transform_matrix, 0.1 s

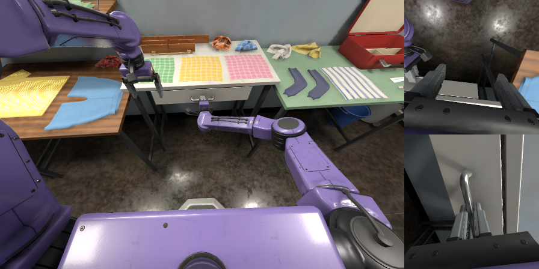R 711 -23 37, 98 4 -21, 21 1 98, 12. L 552 204 224, 0 0 -100, 0 100 0, 94. Base. Camera 120 -2 599, 53 -2 -85, -3 -100 0
right matrix: -0.042 0.209 0.977 0.711 0.999 0.012 0.040 -0.023 -0.003 0.978 -0.209 0.037; gripper: 0.012
left matrix: -1.000 0.000 0.000 0.552 0.000 1.000 0.000 0.204 0.000 0.000 -1.000 0.224; gripper: 0.094
base: 0.000 0.000 0.000

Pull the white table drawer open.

right matrix: -0.042 0.208 0.977 0.671 0.999 0.011 0.040 -0.025 -0.003 0.978 -0.208 0.037; gripper: 0.008
left matrix: -1.000 0.000 0.001 0.551 0.000 1.000 0.000 0.203 -0.001 0.000 -1.000 0.224
